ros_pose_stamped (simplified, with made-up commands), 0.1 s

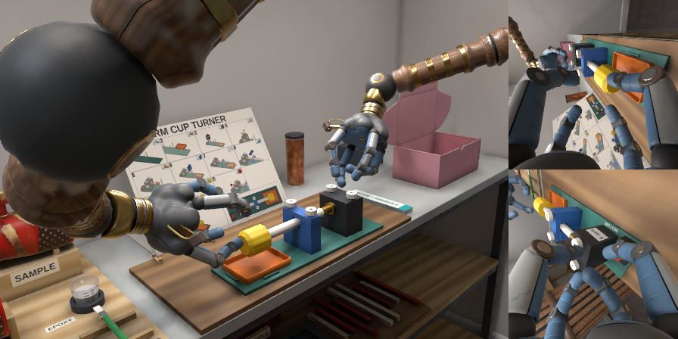R 537 -149 127, -22 71 -67, -54 -66 -53, 7, tips 0 -35 179, 34 0 178, 0 -8 148, -35 0 179. L 515 233 144, -1 -93 -37, -70 27 -66, 67, tips 0 43 178, 43 0 178, -1 -43 178, -43 1 178. Base. Camera -144 686 515, 74 -59 -32, -63 -77 -5
right_pose: {position: {x: 0.5375, y: -0.1486, z: 0.1272}, orientation: {x: -0.886, y: 0.222, z: 0.210, w: 0.350}}
right_gripper: {position: 0.0074}
right_thumb: {thumb_x: 0.0000, thumb_y: -0.0347, thumb_z: 0.1788}
right_index: {index_x: 0.0341, index_y: 0.0003, index_z: 0.1784}
right_middle: {middle_x: -0.0001, middle_y: -0.0077, middle_z: 0.1483}
right_ring: {ring_x: -0.0350, ring_y: 0.0005, ring_z: 0.1787}
left_pose: {position: {x: 0.5154, y: 0.2332, z: 0.1435}, orientation: {x: 0.310, y: -0.767, z: 0.519, w: 0.215}}
left_gripper: {position: 0.0667}
left_thumb: {thumb_x: 0.0000, thumb_y: 0.0431, thumb_z: 0.1783}
left_index: {index_x: 0.0430, index_y: -0.0001, index_z: 0.1784}
left_middle: {middle_x: -0.0006, middle_y: -0.0433, middle_z: 0.1784}
left_ring: {ring_x: -0.0431, ring_y: 0.0006, ring_z: 0.1784}
base: {forward: 0.0000, left: 0.0000, turn_left: 0.000}

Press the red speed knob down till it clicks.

right_pose: {position: {x: 0.5375, y: -0.1484, z: 0.1272}, orientation: {x: -0.886, y: 0.222, z: 0.210, w: 0.349}}
right_gripper: {position: 0.0223}
right_thumb: {thumb_x: 0.0000, thumb_y: -0.0344, thumb_z: 0.1788}
right_index: {index_x: 0.0343, index_y: 0.0004, index_z: 0.1784}
right_middle: {middle_x: -0.0001, middle_y: 0.0089, middle_z: 0.1637}
right_ring: {ring_x: -0.0351, ring_y: 0.0005, ring_z: 0.1787}
left_pose: {position: {x: 0.5152, y: 0.2333, z: 0.1436}, orientation: {x: 0.310, y: -0.767, z: 0.519, w: 0.215}}
left_gripper: {position: 0.0672}
left_thumb: {thumb_x: 0.0000, thumb_y: 0.0433, thumb_z: 0.1784}
left_index: {index_x: 0.0426, index_y: -0.0001, index_z: 0.1785}
left_middle: {middle_x: -0.0005, middle_y: -0.0432, middle_z: 0.1786}
left_ring: {ring_x: -0.0428, ring_y: 0.0006, ring_z: 0.1785}
base: {forward: 0.0000, left: -0.0001, turn_left: 0.000}
